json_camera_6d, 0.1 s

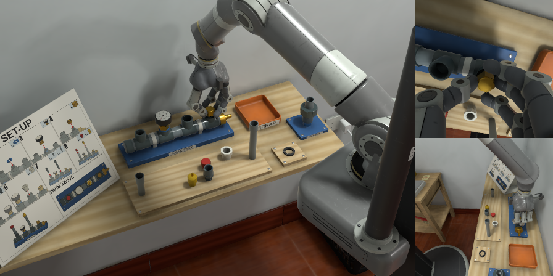R 5 -90 2008, 1 73 69, 82 -40 41, 22, tips 0 -21 174, 30 7 173, 0 25 178, -30 7 173. Base. Camera 1395, -1 -73 -68
{"arm": {"position": [0.005, -0.090, 2.008], "rotation": [-0.569, -0.561, 0.602, 0.822, -0.397, 0.407], "gripper": 0.022, "thumb": [0.000, -0.021, 0.174], "index": [0.030, 0.007, 0.173], "middle": [0.000, 0.025, 0.178], "ring": [-0.030, 0.007, 0.173]}, "base": [0.000, 0.000, 0.000]}

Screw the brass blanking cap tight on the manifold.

{"arm": {"position": [0.008, -0.092, 2.009], "rotation": [-0.090, -0.683, 0.725, 0.996, -0.071, 0.057], "gripper": 0.007, "thumb": [0.000, 0.000, 0.165], "index": [0.030, 0.007, 0.173], "middle": [0.000, 0.003, 0.171], "ring": [-0.030, 0.007, 0.174]}, "base": [0.000, 0.000, 0.000]}
